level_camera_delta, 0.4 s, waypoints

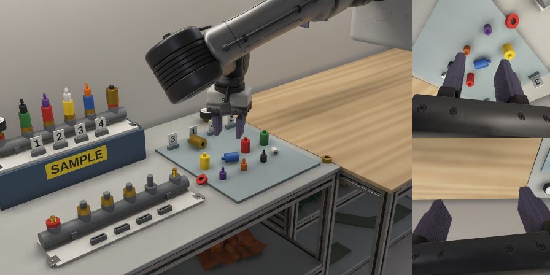R 310 371 1536, 0 100 0, -66 0 -75, 94. L 49 529 1116, 0 100 0, -95 0 31, 42. Base. Camera 1428, 0 44 90, 100 1 0

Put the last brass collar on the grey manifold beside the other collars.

R500500500 L639524557500536500500 B500500500
